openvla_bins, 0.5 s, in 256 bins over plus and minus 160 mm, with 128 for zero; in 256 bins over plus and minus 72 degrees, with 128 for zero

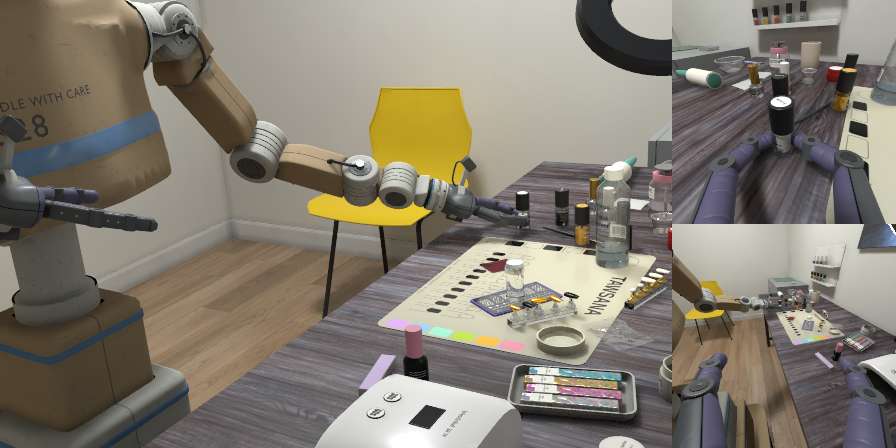R -252 -16 883, 74 7 67, 64 22 -73, 126, tips 0 -74 146, 0 74 147. L 343 -12 1453, 97 25 3, -5 32 -95, 17, tips 0 16 145, 0 -17 146. Camera 496, -9 -95 -31

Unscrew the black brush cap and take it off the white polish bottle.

136 125 126 136 124 126 216 128 138 128 128 117 128 118 104 115 128 129 128 4 128 128 128 128 128 128
